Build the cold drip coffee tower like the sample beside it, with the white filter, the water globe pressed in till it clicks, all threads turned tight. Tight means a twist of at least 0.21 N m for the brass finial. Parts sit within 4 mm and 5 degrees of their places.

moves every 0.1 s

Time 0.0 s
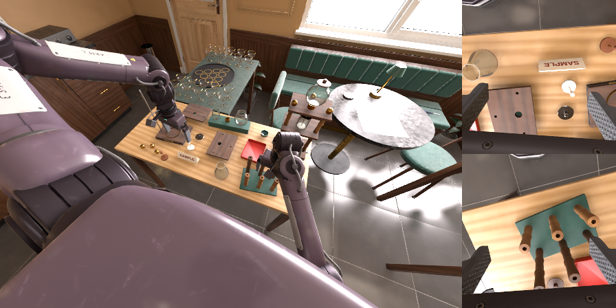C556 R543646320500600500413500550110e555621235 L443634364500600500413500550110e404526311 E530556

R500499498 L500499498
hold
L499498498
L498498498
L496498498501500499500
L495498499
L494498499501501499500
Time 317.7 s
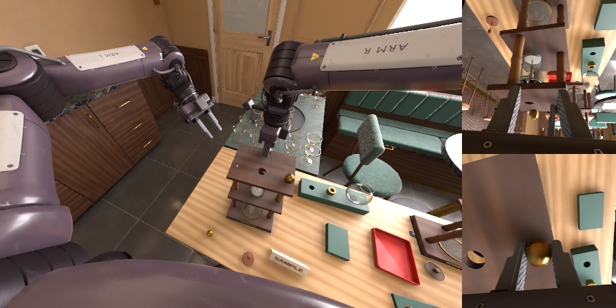C549 R532601339501600500554500584027e579509281 L488592351558571459558500582040e415530307 E511549

R501500498500557500500
R501500498500556500500e503509506
R501500498500556500500e500504503
R501500498500557500500e498501501
R501500498500557500500e499503502
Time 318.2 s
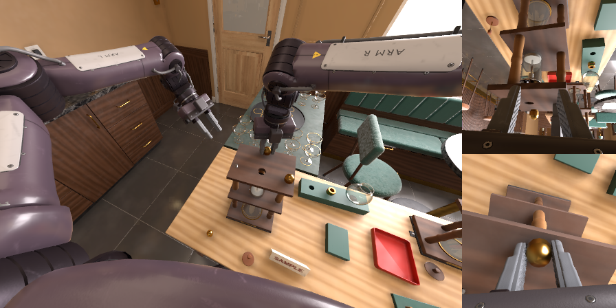C549 R532601339500600499600500491027e581513283 L488592351558571459558500582040e415530307 E511549

R501500498500556500500e499502502
R502500498500557500500e499502502
R502500498500557500500e498502502
R502500498500557500500e497500501
R502500498500556500500e498502502
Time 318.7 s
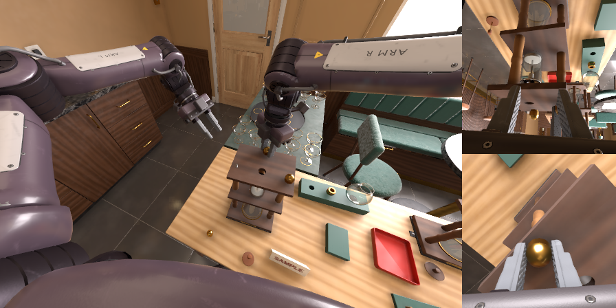C549 R532601339499600500538500407027e582513283 L488592351558571459558500582040e415530307 E511549

R502500498500556500500e497502503
R502500498500557500500e497502503
R502500498500557500500e497502503
R502500498499557500500e496501502
R502500498499557500500e497503503
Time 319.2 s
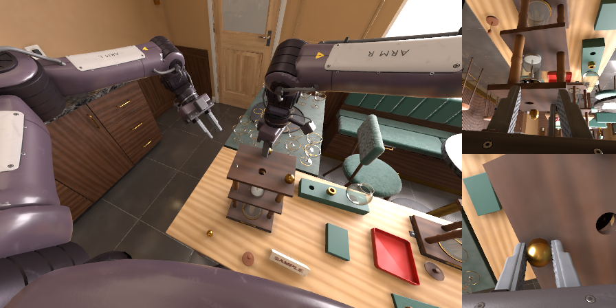C549 R532601339499600500444500417027e582513283 L488593351558571459558500582040e415530307 E511549

R502500498499556500500e497502503
R502500498500556500500
R501500498500557500500e501510506
R501500498499544500500
R501500498500521500500
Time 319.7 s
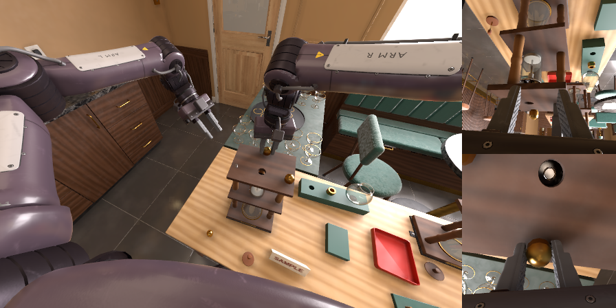C549 R532601339500600500401500513027e583516284 L488593351558571459558500582040e415530307 E511549

hold
hold
R502500498500500500511
hold
hold
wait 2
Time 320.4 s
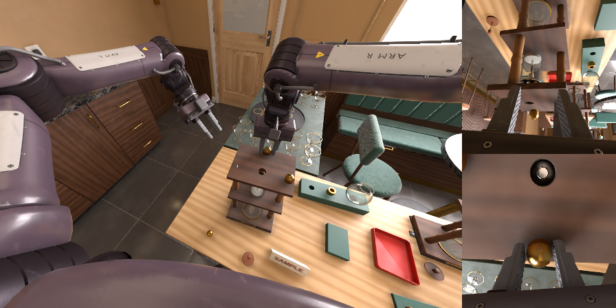C549 R533601339500600500402500518037e584517284 L488593351558571459558500582040e415530307 E511549

hold
R500499499500496500500
R499499499500476500500
R500499498500454500500e492491497
R501499498500445500500
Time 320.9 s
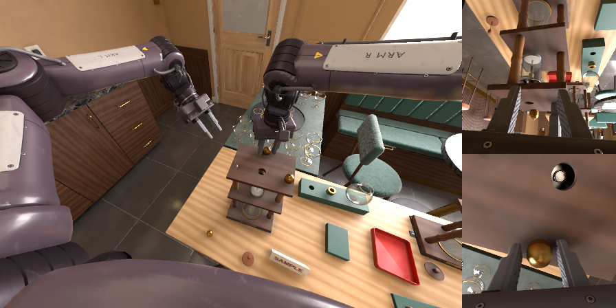C549 R532601339500600500402500482038e582514283 L488592351558571459558500582040e415530307 E511549

R501499498500443500500e491488496
R501499498500443501500
R501499499500444501500e490488495
R501500499500444500500
R501499498501443500500
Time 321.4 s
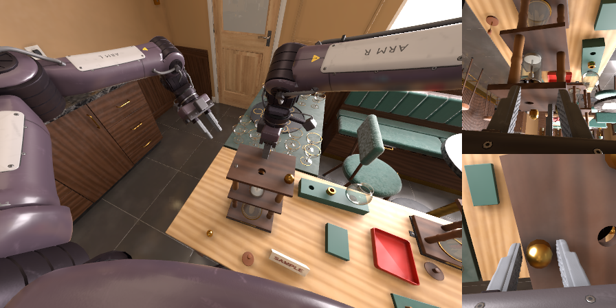C549 R532601339500600499470499404038e577507280 L488593351558571459558500582040e415530308 E511549

R500499498501443501500
R501499498500444500500
R502500498500444500500e493499501
R501500499500443500500e499504503
R501500499500443501500e498502502
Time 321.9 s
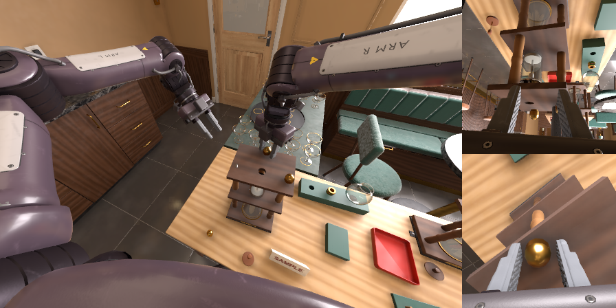C549 R533601339500600499571499430038e575504278 L488592351558571459558500582040e415530308 E511549

R501499499500444501500e497500501
R501499498501444500500e498501502
R500499498501443500500e499503503
R501500498500443500500e497502502
R501500499500444500500e497501502
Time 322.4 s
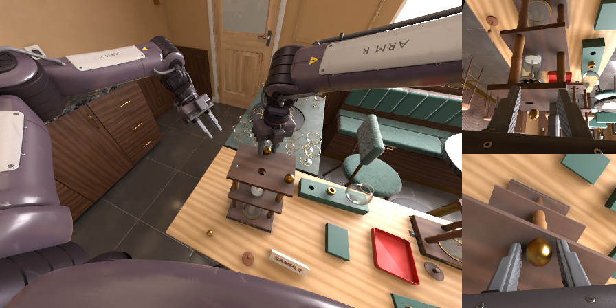C549 R533601338501600500595500531038e574504278 L488592351558571459558500582040e415530308 E511549

R501499499500444501500e498501502
R501499499500444501500e499502502
R501499498500443500500e498502502
R501499498500443500500e497501502
R500499499500443500500e499502502
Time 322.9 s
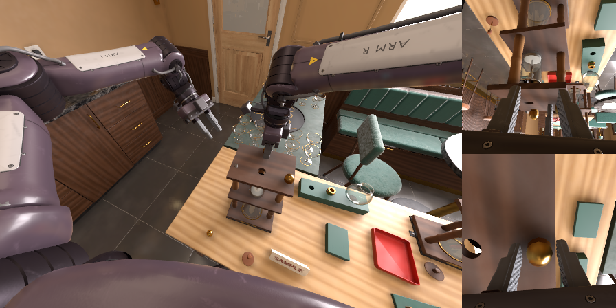C549 R533601338501600500516500599038e574503278 L488593351558571459558500582040e415530307 E511549

R501500499500448501462e498502502
R501500499500468501500
R501499498500489500500
R501499498
hold
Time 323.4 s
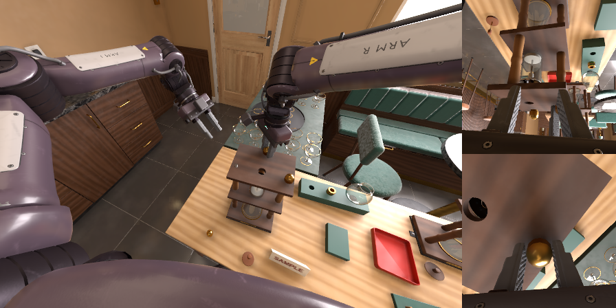C549 R532601339500600500466500594027e574503277 L488592351558571459558500582040e415530307 E511549

hold
R501500498500504500500
R501500498500524500500
R501500498500545500500
R501500498500553500500
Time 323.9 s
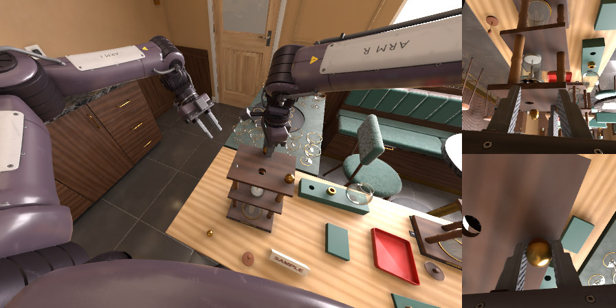C549 R533601339500600500502500600027e576505279 L488592351558571459558500582040e415530307 E511549

R501500498500554500500
R501500498500555500500
R501500498500555500500
R501500498500555500500
R501500498500555500500e501509506
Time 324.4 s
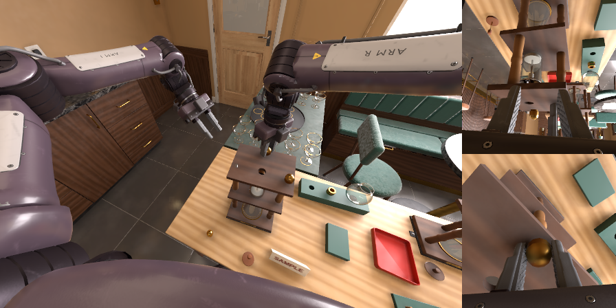C549 R532601338500600500588500548027e581513283 L488592351558571459558500582040e415530307 E511549

R501500498500555500500e499505504
R501500498500555500500e497501502
R501500498500555500500e497501502
R502500498500555500500e497501502
R502500498500555500500e497501502
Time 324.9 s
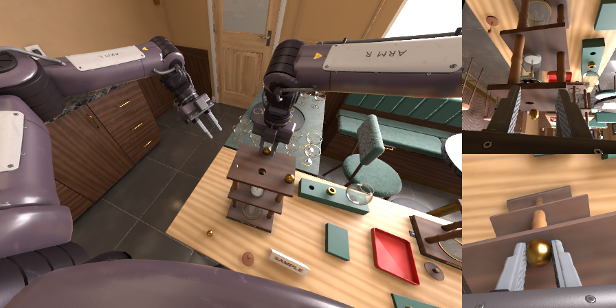C549 R532601338500600500585500447027e582513283 L488593351558571459558500582040e415530307 E511549

R502500498500555500500e498503503
R502500498499555500500e497502503
R502500498499555500500e497503503
R502500498500556499500e496502502
R502500498499555499500e496502502
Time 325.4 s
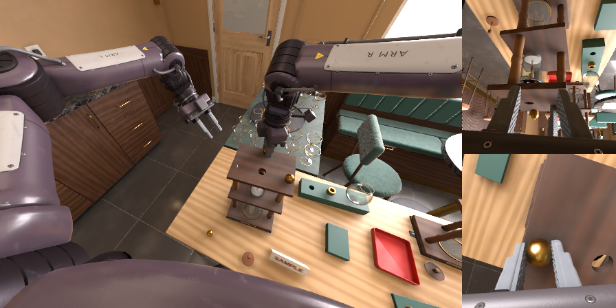C549 R532601339499600500506500400027e582514283 L488592351558571459558500582040e415530307 E511549

R502500498499555500500e497501503
R502500498500555500500e497500502
R502500498500553500500e497502502
R502500498499550500500e497502502
R501500498500546500500e497502503
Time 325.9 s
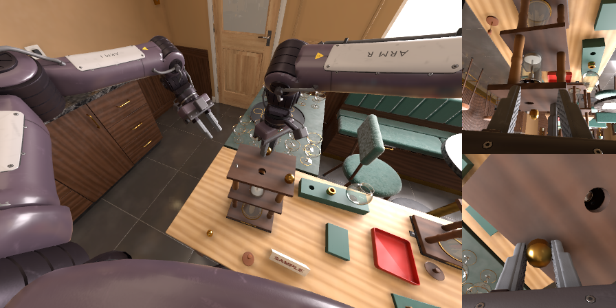C549 R532601339499600500413500451027e582514283 L488592351558571459558500582040e415530307 E511549

R501499498500541500500
R501499499500534500500
R501499499500528500500
R501499499500521500500e499504503
R502500499500514500500
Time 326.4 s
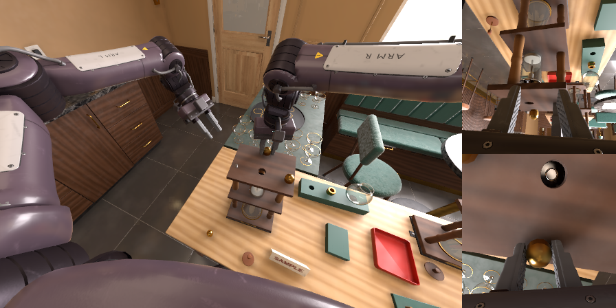C549 R532602338500600500400500508027e583516284 L488593351558571459558500582040e415530307 E511549

R502500498500509500500
R502500498500506500500
R501500498500504500500
hold
hold
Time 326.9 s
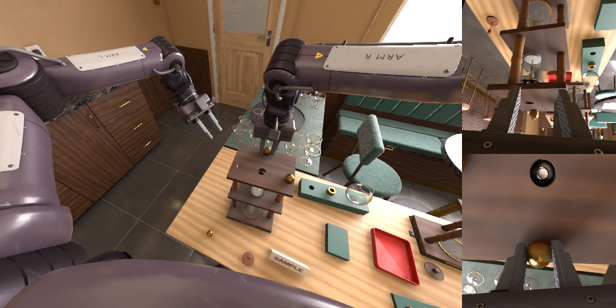C549 R532602339500600500402500518027e583517285 L488593351558571459558500582040e415530308 E511549

hold
R502500499500502500500
R502500499500504500500
R502500499500504500500
R502500498500504500500
hold
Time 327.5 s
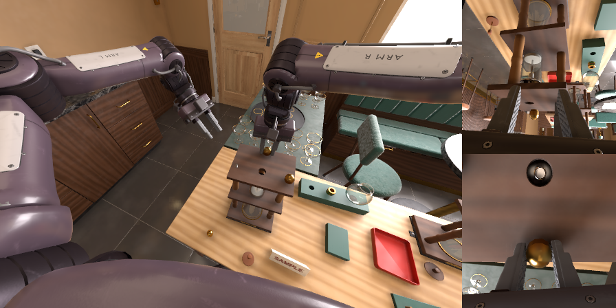C549 R533602339500600500403500523027e584517285 L488593351558571459558500582040e415530308 E511549

hold
R501500499500501500513
hold
hold
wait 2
R501499498
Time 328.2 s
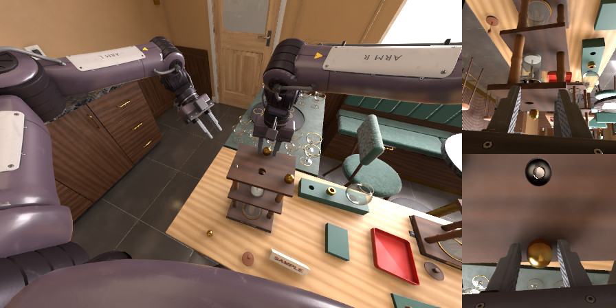C549 R532602339500600500403500524040e583518285 L488593351558571459558500582040e415530307 E511549

R501498498 L501500497
R501493498e496494498 L500504494501499501500
R500488498e494489495 L500510490502497503500
R500481497e492486494 L499518483503495505500
R502477496501499500500e494485492 L497525478504493507506
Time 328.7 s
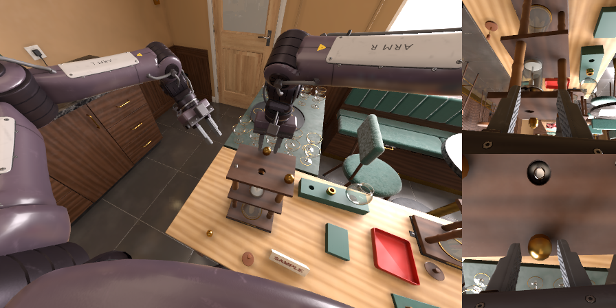C549 R532598338500600500403500524040e582513282 L488596349557573463555500583040e409534305 E511549

R505477493503496499500 L496532472506490510500
R510480488504492499500e508484484 L496537468507489511500
R517482481506487499500e518481475 L497539466506488512500
R522484474509483499500e530485468 L496540465505488512500
R526486469511479500500e541493462 L496541465505488513500
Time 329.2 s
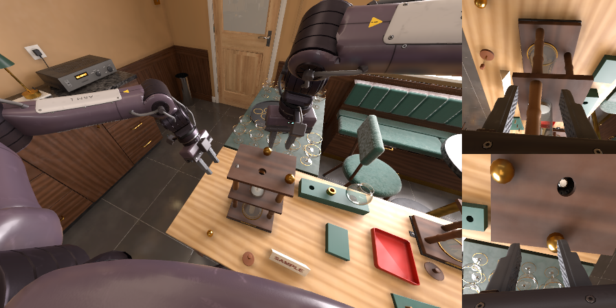C549 R540586331501599511400500505040e592503270 L485619331545588483535500594046e396543297 E511549

R527488467511477501500e546501457 L495540466505488513500
R525491469510479502500e545510458 L494540466504488513500
R521493472509481502500e541518463 L493540466503489513500
R517494478508484502500 L493541466502489513500
R513496483506488502500 L493541467502489513500
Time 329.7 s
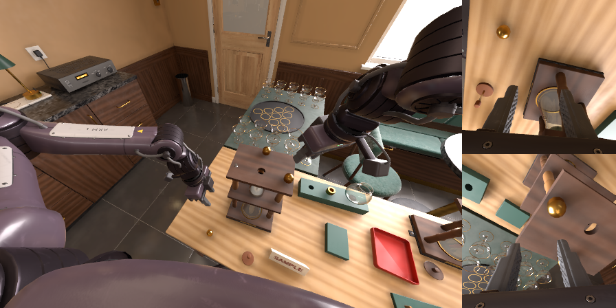C549 R552581316490595528406500467040e615510248 L482642313523597497513500599046e397549300 E511549

R508498487504492501500 L493541468501489513500
R504498491502495500500 L494541470501490512500e532517524
L495538474501491510500e531519520
R500499498 L495534479500493508500e527521514
L496529485500495505500e518518509
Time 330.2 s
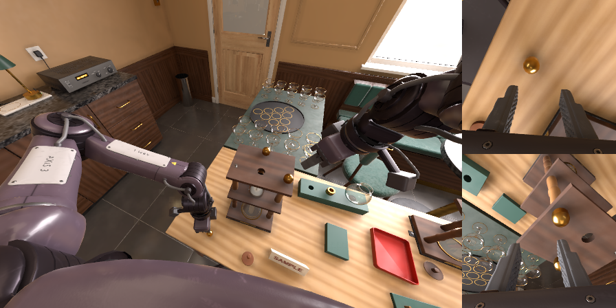C549 R554581312486594531409500459040e620514242 L479664297503600500495500600046e413560311 E511549

L497524490500497503500
L499517495
L499512498
L499506499500500500500
hold
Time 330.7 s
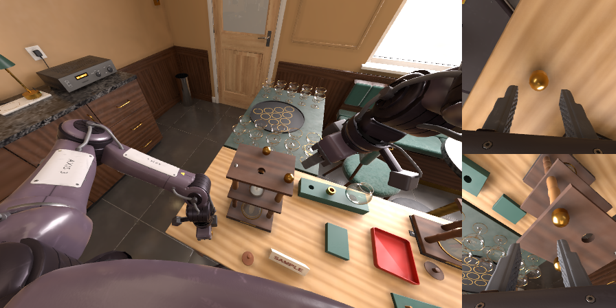C549 R554580312486594531409500459040e620514241 L478673295500600500492500600046e417565312 E511549

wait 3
L499499500
hold
L499500500
R499500499
hold
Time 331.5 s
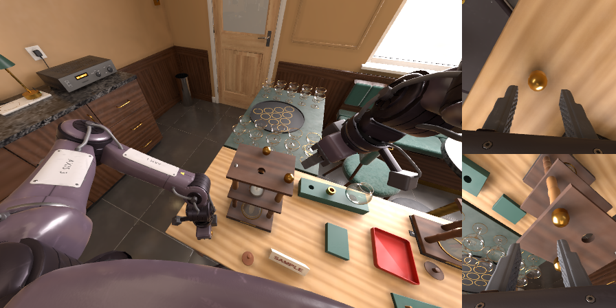C549 R554580312486594531409500459040e620514242 L478673295500600500492500600046e416565312 E511549

R499499499
L500502499
L501507499
L501514498
L501520498
L501522499500500500500
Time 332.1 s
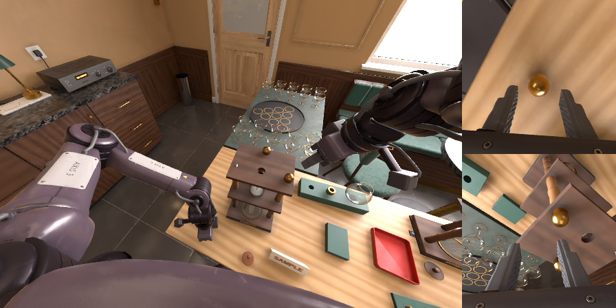C549 R554580312486594531409500459040e620513242 L479679295500600500492500600046e418569312 E511549

L500518500
L499513499e505504501
L499510499e504504500
L500506500e502503500
L500502499
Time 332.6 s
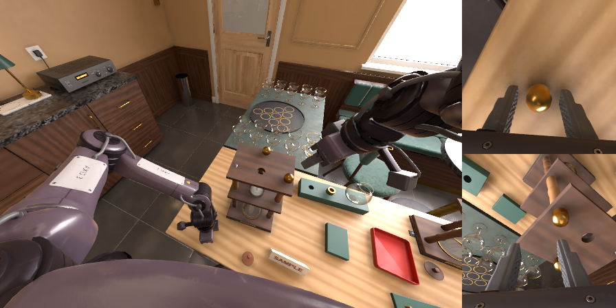C549 R554580312486594531409500459040e620514242 L478686295500600500492500600046e420573312 E511549

hold
L499500499500500500460
L499500500500500500460
L500499499500500500460
L500499499500500500460
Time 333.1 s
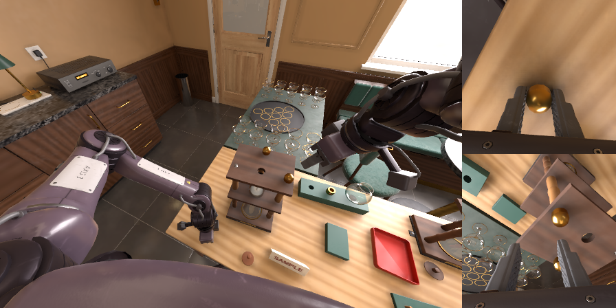C549 R554580312486594531409500459040e620514242 L479686295500600500492500600027e420573312 E511549

L500499499500500500472
hold
hold
hold
L499500500
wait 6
L499500499
hold
hold
L499494499
